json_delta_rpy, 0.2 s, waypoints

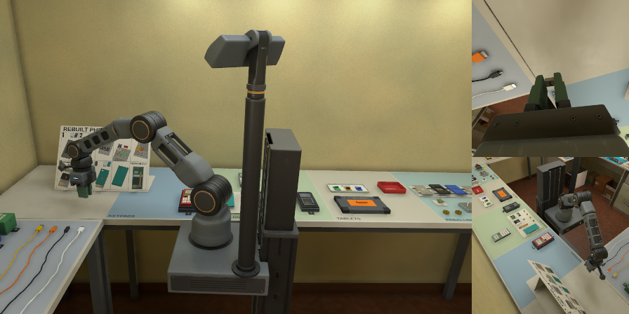R 578 -196 85, 1 0 -100, -15 -99 0, 16. Base. Camera -7 1080 735, -1 -94 -35, -100 -1 4

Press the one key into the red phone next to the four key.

{"arm": {"position": {"x": -69.4, "y": -16.9, "z": -0.1}, "rotation": {"roll": 0.1, "pitch": 0.5, "yaw": -13.5}, "grip": 0.00}}
